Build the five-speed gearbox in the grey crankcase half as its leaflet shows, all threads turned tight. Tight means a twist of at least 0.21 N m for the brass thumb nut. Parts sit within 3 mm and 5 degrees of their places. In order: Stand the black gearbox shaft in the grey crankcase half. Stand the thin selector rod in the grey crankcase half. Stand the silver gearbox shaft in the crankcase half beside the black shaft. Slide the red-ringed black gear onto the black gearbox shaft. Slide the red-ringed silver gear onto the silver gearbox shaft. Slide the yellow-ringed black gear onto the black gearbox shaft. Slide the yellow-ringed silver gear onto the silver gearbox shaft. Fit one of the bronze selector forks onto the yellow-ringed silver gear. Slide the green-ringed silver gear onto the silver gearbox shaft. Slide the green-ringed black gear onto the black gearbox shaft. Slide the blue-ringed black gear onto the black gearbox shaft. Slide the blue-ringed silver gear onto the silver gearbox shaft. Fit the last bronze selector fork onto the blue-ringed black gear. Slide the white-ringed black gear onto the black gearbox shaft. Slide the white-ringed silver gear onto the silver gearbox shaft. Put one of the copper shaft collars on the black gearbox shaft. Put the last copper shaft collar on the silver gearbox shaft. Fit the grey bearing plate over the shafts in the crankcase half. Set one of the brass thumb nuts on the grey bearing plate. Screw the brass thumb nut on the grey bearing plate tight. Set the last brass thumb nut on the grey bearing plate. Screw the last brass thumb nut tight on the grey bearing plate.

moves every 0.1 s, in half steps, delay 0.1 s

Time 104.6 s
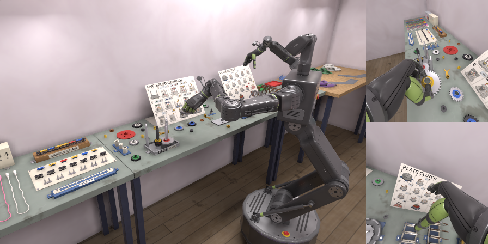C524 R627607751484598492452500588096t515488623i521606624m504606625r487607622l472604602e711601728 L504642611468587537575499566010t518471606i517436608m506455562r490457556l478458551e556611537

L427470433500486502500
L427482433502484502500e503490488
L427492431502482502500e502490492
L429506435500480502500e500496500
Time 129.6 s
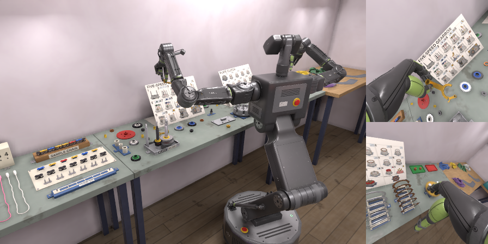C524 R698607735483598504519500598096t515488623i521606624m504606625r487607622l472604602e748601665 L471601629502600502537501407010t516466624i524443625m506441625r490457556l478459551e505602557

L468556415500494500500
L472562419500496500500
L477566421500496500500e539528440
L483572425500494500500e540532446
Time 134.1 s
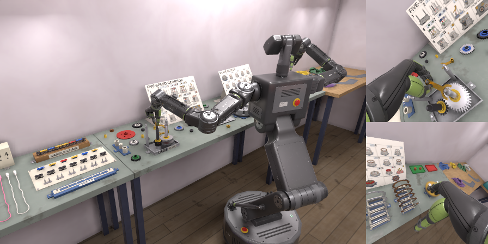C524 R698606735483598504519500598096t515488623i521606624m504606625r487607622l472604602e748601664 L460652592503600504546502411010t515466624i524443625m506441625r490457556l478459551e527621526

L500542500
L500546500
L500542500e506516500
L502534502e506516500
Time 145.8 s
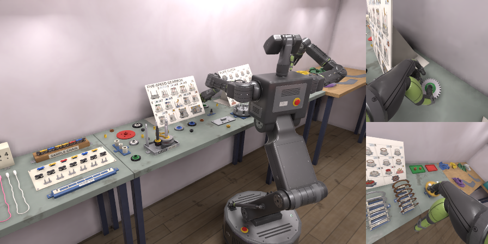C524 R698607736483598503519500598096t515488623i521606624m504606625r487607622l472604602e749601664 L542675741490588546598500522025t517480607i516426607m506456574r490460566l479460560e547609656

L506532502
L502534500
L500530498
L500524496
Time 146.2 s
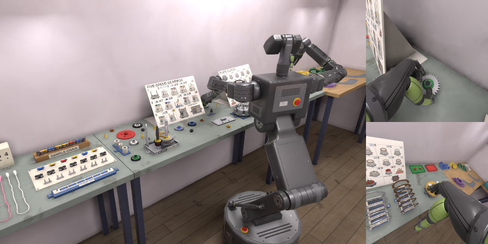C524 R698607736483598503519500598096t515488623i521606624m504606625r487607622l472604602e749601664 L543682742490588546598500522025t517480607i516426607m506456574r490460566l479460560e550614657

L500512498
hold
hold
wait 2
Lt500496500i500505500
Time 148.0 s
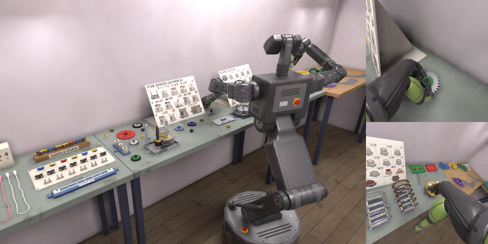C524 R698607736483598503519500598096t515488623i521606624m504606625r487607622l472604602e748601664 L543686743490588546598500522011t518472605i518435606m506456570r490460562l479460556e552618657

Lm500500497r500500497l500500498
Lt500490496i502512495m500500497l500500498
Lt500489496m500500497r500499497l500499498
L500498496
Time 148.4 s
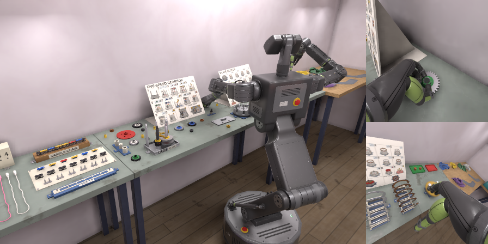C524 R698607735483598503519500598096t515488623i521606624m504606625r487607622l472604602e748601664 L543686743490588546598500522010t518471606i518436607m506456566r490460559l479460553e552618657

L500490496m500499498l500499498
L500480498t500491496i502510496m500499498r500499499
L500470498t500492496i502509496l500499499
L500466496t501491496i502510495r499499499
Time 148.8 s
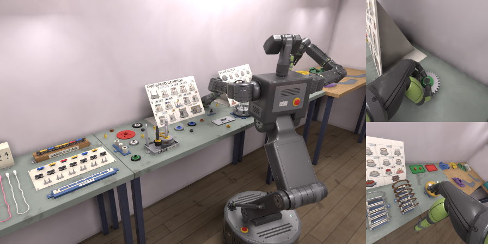C524 R698607736483598503519500598096t515488623i521606624m504606625r487607622l472604602e748601664 L543684743490588546598500522011t517471606i518436608m506455563r490459557l478459551e552617657

L500468496t501490495i502512494r499499499
Lt501489495r499498499
L498490498t501488495i502513494
hold
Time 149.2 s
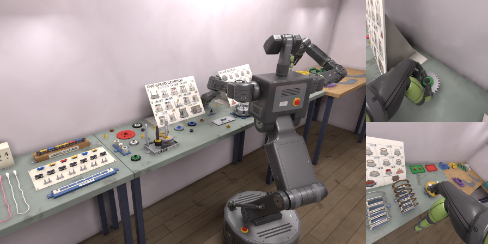C524 R698607735483598504519500598096t515488623i521606624m504606625r487607622l472604602e749601664 L543680743490588546598500522011t518471606i518436608m506455563r490457556l478458551e550614657

hold
L500496496
hold
hold
hold
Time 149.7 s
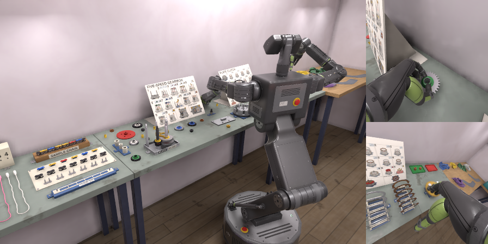C524 R698607736483598503519500598096t515488623i521606624m504606625r487607622l472604602e749601664 L543680743490588546598500522010t518471607i518436608m506455563r489457556l478458551e550614657

L517484483e496484502
L537472470e490472500
L548456456500498500500e484464497
L548442448e478458491
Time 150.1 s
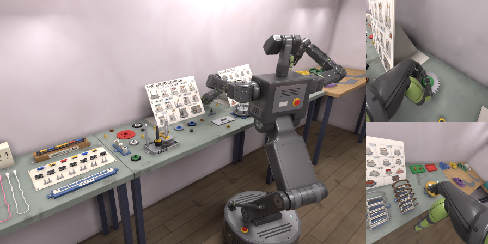C524 R698607736483598503519500598096t515488623i521606624m504606625r487607622l472604602e748601664 L547677740490588546598500522010t518471607i518436608m506455563r489457556l478458551e548611657

Re500496500 L534430442500498498500e469454485
L516420443e465446482
L494416446500498500500
L478410451500496500500
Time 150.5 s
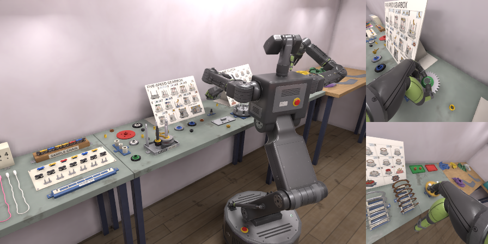C524 R698607736483598503519500598096t515488623i521606624m504606625r487607622l472604602e749601664 L554662727489588546597500523010t518471607i518436608m506455563r489457556l478458551e541600653

L464412456
L456416460500498500500
L450424464500498500500e460456458
L451436468
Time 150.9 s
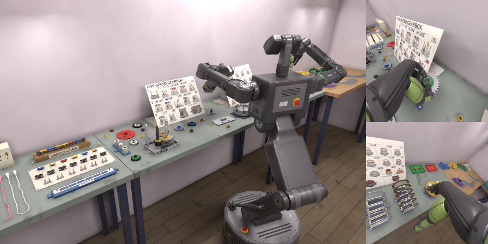C524 R698607736483598503519500598096t515488623i521606624m504606625r487607622l472604602e749601664 L546644719488588546597500525010t518471607i518436608m506455563r489457556l478458551e531590645

L457456476500496500500
L467476481
L481490489
hold
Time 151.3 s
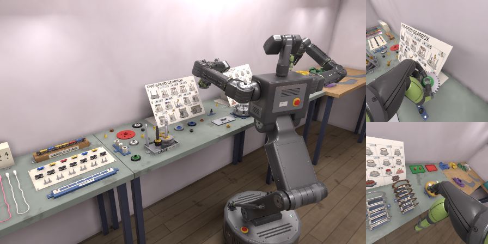C524 R698607736483598503519500598096t515488623i521606624m504606625r487607622l472604602e749601664 L538636715487588546596500527010t518471607i518436608m506455563r489457556l478458551e525585638

hold
hold
B499500503
B496501511
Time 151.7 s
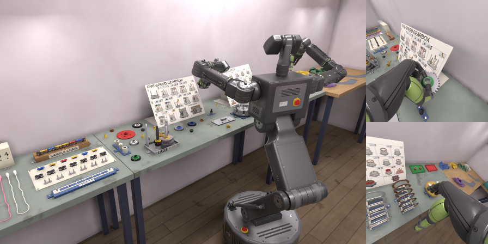C524 R698607736483598503519500598096t515488623i521606624m504606625r487607622l472604602e749601664 L537636715487588546596500527010t518471607i518436608m506455563r489457556l478458551e525585638

B493503524
B489505537
B485507548
B481508557
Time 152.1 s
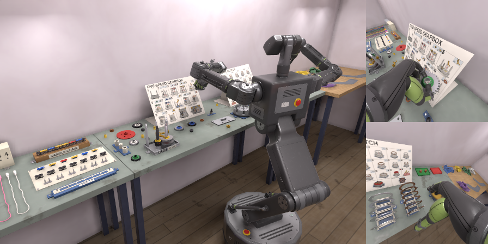C524 R686607737482598502511500599096t515488623i521606624m504606625r487607622l472604602e744601668 L528637703483588545594500535010t518471607i518436608m506455563r489457556l478458551e522585628

L500494494502500500500 B479508565
B477508571
B476509576
B476509577
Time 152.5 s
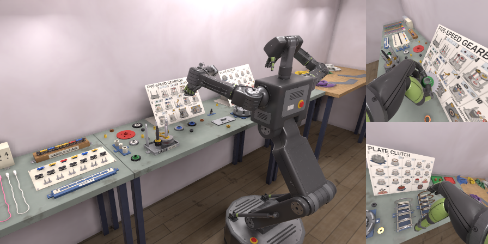C524 R656607734482598498491500600096t515488623i521606624m504606625r487607622l472604602e727601678 L508636669475588541585500553010t518471607i518436608m506455563r489457556l478458551e517585596

B476509577
B477509574
B478508570
B480507563
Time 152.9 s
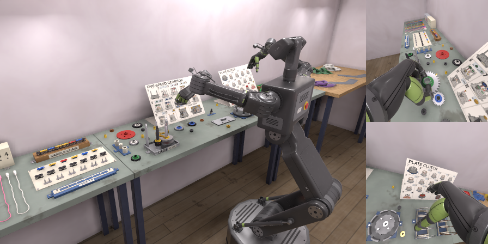C524 R624607724483598495469500595096t515488623i521606624m504606625r487607622l472604602e705601686 L494636627466588534571500571010t518471607i518436608m506455563r489457556l478458551e519585558

B483507555
B486506544
B489504533
L500498500 B493502521
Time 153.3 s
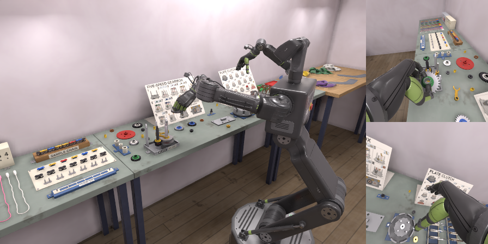C524 R603607713484598492454500589096t515488623i521606624m504606625r487607622l472604602e688601688 L490636597461588529559500581010t518471607i518436608m506455563r489457556l478458551e527585531

B498501509
hold
hold
hold
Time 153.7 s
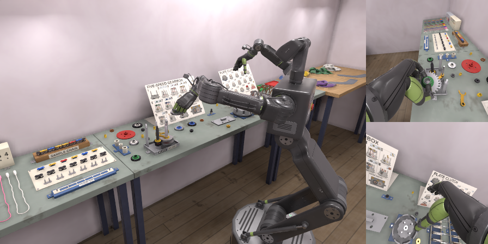C524 R600607712485598492452500588096t515488623i521606624m504606625r487607622l472604602e684601689 L490637593461588528557500582010t518471607i518436608m506455563r489457556l478458551e529585525

hold
hold
hold
hold
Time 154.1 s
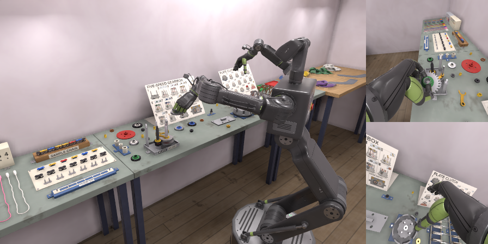C524 R600607711484598492452500588096t515488623i521606624m504606625r487607622l472604602e685601689 L490636593460588528557500582010t518471607i518436608m506455563r489457556l478458551e529585525

hold
hold
L492488492500498500500
L479482485500496500500
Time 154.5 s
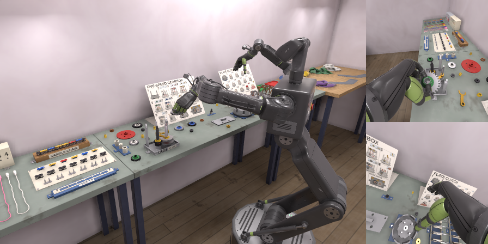C524 R600607712484598492452500588096t515488623i521606624m504606625r487607622l472604602e685601689 L490636593460588527557500582010t518471607i518436608m506455563r489457556l478458551e529585525

L461490478502496502500
L449508472502496502500
L447524470
L451530474500496500500
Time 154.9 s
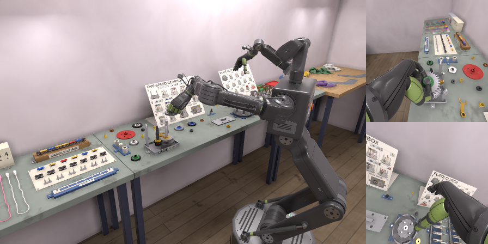C524 R600607711484598492452500588096t515488623i521606624m504606625r487607622l472604602e685601689 L481637589459587527554500584010t518471607i518436608m506455563r489457556l478458551e528586523

L467530481500496502500
L483528489502496502500
L494514494e500502502
Le500498504
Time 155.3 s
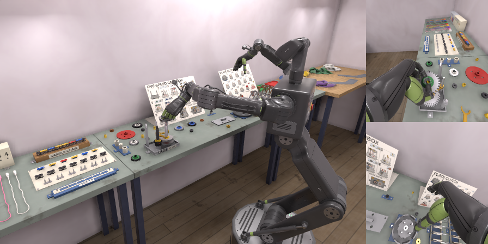C524 R600607712484598492452500588096t515488623i521606624m504606625r487607622l472604602e685601689 L474644586458587526552500585010t518471607i518436608m506455563r489457556l478458551e527591522

hold
hold
hold
L502510498
L504520500500500502500
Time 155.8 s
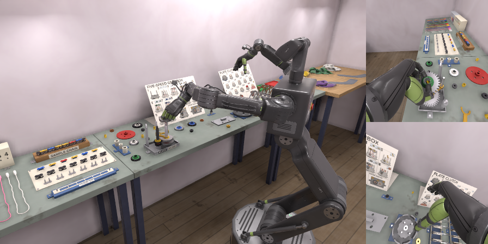C524 R600607711484598492452500588096t515488623i521606624m504606625r487607622l472604602e685601689 L474644586458587526552500585010t518471607i518436608m506455563r489457556l478458551e528590522

L504526500
L504524498
L502524496
L502520496
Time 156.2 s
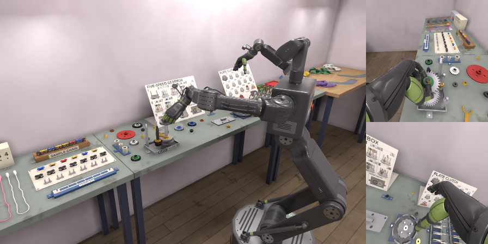C524 R600607712484598492452500588096t515488623i521606624m504606625r487607622l472604602e685601689 L474649586457586526552500585010t518471607i518436608m506455563r489457556l478458551e527593523

L502522498
L502520498e500504506
L502512498
hold
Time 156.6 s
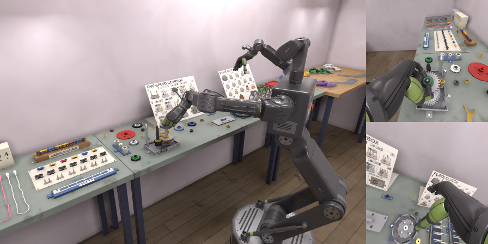C524 R600607711484598492452500588096t515488623i521606624m504606625r487607622l472604602e685601689 L474655586457587526552500585010t518471607i518436608m506455563r489457556l478458551e527596524

hold
hold
L500514496
L500532496
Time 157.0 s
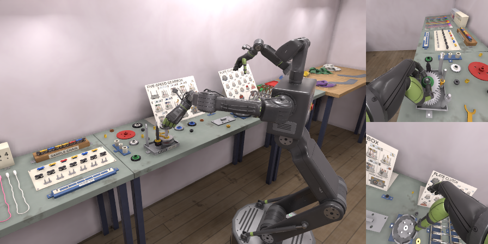C524 R600607711484598492452500588096t515488623i521606624m504606625r487607622l472604602e685601689 L474656586457586526552500585010t518471607i518436608m506455563r489457556l478458551e527596524

L502544498
L502542498
L502534496
L500524496
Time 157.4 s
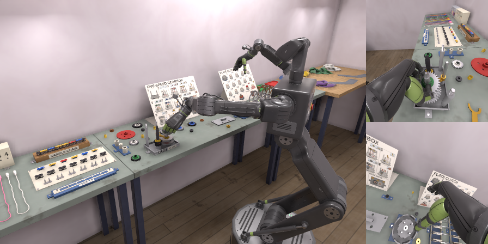C524 R600607712484598492452500588096t515488623i521606624m504606625r487607622l472604602e685601689 L474664586457587526552500585010t518471607i518436608m506455563r489457556l478458551e527601525

L502518498
L502514498
hold
L500500496
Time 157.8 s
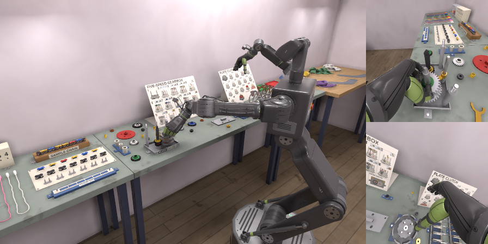C524 R600607711484598492452500588096t515488623i521606624m504606625r487607622l472604602e685601689 L474669586457586526552500585010t518471607i518436608m506455563r489457556l478458551e527603526

hold
hold
hold
L502498498t500494498i501507497
Lt499500500i500501500
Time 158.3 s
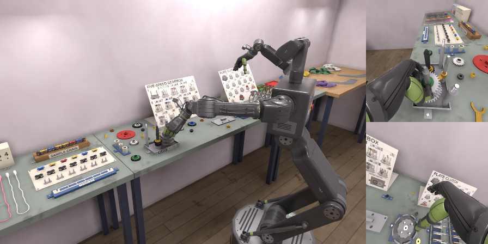C524 R600607712484598492452500588096t515488623i521606624m504606625r487607622l472604602e685601689 L474670586457586526552500585010t518471607i518436608m506455563r489457556l478458551e526604526

Lt500502500i500498500
Lt500505501i500496500
Lt499508501i499492499m500501503r500501502l500501501
Lt499506500m500501506r501504504l501502505
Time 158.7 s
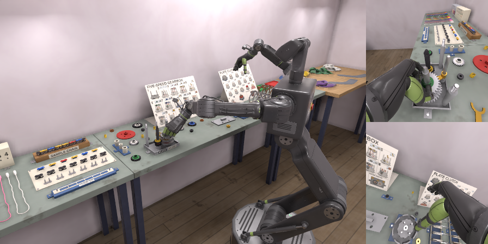C524 R600607712484598492452500588096t515488623i521606624m504606625r487607622l472604602e685601689 L474670586457586526552500585014t517473607i517434609m506455563r489457556l478458551e527604526

Lt499502499i499496500m500500507r500501505l500501503
Li500499500m500500506r500501503l501502506
Lt500499499i500501500m500500506r500499505
hold
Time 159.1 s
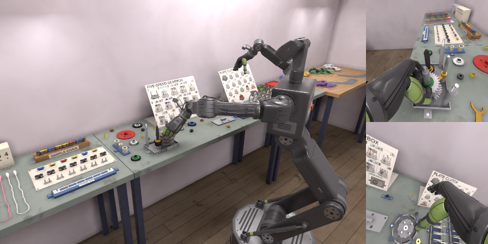C524 R600607712484598492452500588096t515488623i521606624m504606625r487607622l472604602e685601689 L474670586457586526552500585022t516478607i517428608m506456570r490459560l478460555e527604526

Ll500500502
Lr500500502
hold
L500488496r500501501
L500472496r500501501e500482500
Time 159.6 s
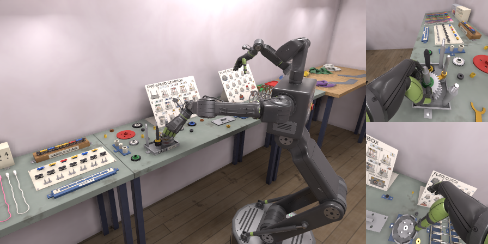C524 R600607711484598492452500588096t515488623i521606624m504606625r487607622l472604602e685601689 L474670586457586526552500585020t517478606i517429608m506456574r490459565l478461559e527604526

L502456498e502472494
L502444498e502470492
L502434496e502470492
L500420498e504460492
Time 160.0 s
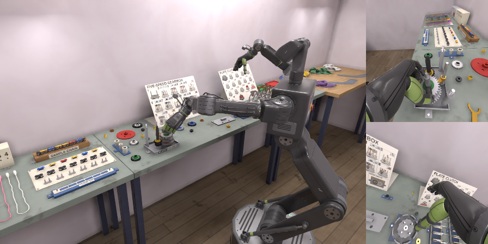C524 R600607712484598492452500588096t515488623i521606624m504606625r487607622l472604602e684601689 L475663586457586526552500585020t517478606i517429608m506456574r490460566l478461559e527599524

L503432484500506500500
L506450458500516500500
L503484430500522498500
L492516408500522498500
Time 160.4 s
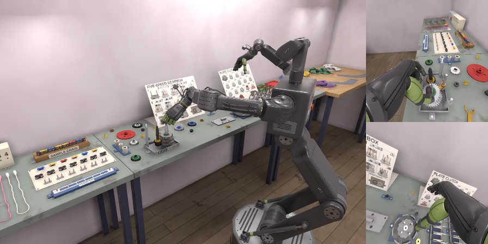C524 R600607712484598491452500588096t515488623i521606624m504606625r487607622l472604602e685601689 L475648583459586528557500582020t517478606i517429608m506456574r490460566l478461559e527592517

L476538405498520498500t500502500i500497500e516514401
L458546412498518500500e517518421
L443548426500516500500t500502500e515522439
L429550437500516500500
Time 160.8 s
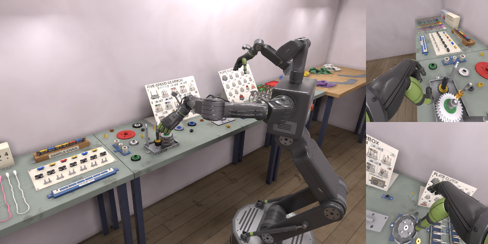C524 R600606711484598492452500588096t515488623i521606624m504606625r487607622l472604602e685601689 L470654564464587534569500573023t516479606i517427608m506456574r490460566l478461559e530594496

L420546447498516500500
L412546458498516500500
L409544470500514500500
L409542480500514500500
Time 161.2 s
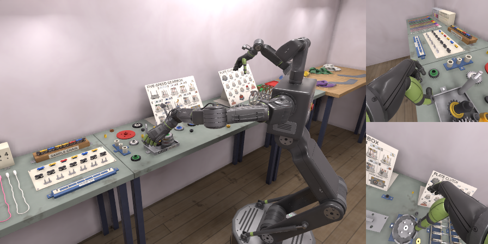C524 R600607711484598492452500588096t515488623i521606624m504606625r487607622l472604602e685601689 L453665553469588537577500564024t517480606i517426608m506456574r490460566l478461559e531600492

L421536489500516500500e482522551
L444530496500516500500e486524547
L466520499500512500500e493518532
Le497514516
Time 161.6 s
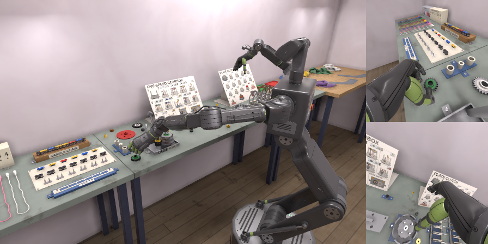C524 R600607711485598492452500588096t515488623i521606624m504606625r487607622l472604602e685601689 L437674550475588540584500554024t517480606i517426608m506456574r490460566l478461559e528606500

L498498500500500502500
hold
hold
hold
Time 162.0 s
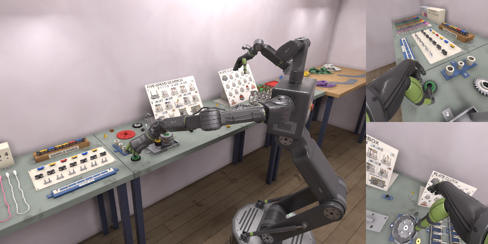C524 R600607711484598492452500588096t515488623i521606624m504606625r487607622l472604602e685601689 L435675550475588540585500553024t517480606i517426608m506456574r490460566l478461559e528608502

hold
L502498500
L502498502
hold
hold
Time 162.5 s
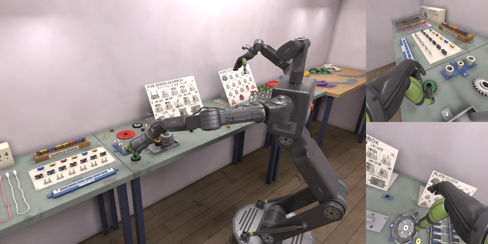C524 R600607711485598492452500588096t515488623i521606624m504606625r487607622l472604602e685601689 L435675550475588540585500553024t517480606i517426608m506456574r490460566l478461559e528608502

hold
L502518502500502500500
L500536504
L500544502
L500538500
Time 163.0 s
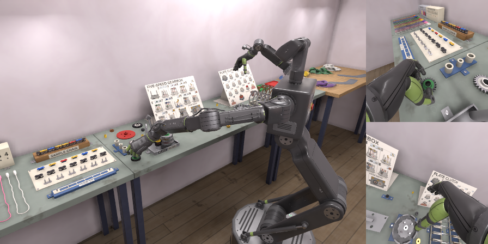C524 R600607711484598492452500588096t515488623i521606624m504606625r487607622l472604602e685601689 L435679551476588540586500552024t517480606i517426608m506456574r490460566l478461559e528610504

L502522500
hold
hold
hold
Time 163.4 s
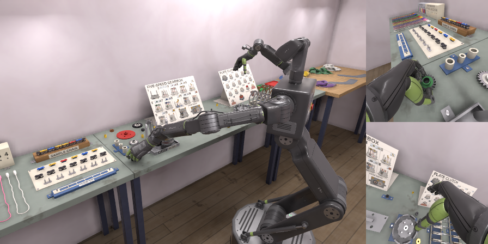C524 R600607711485598492452500588096t515488623i521606624m504606625r487607622l472604602e685601689 L435685551476588540586500552024t517480606i517426608m506456574r490460566l478461559e528613506

hold
L500498496t500495500i500505500
hold
L502500496t500498500i500501500
L502502498t500498499i500502498r500500499
